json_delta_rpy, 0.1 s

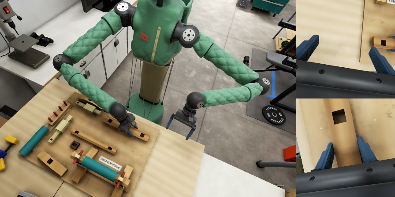R 718 168 43, 0 50 -87, 100 -1 0, 50. L 669 409 189, 57 -6 -82, -10 -100 0, 110. Base. Camera 1084 326 1018, -54 -15 -83, -41 91 10

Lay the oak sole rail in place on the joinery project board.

{"right": {"position": {"x": 0.1, "y": 5.5, "z": -1.4}, "rotation": {"roll": -0.2, "pitch": 0.1, "yaw": 0.0}, "grip": 0.36}}
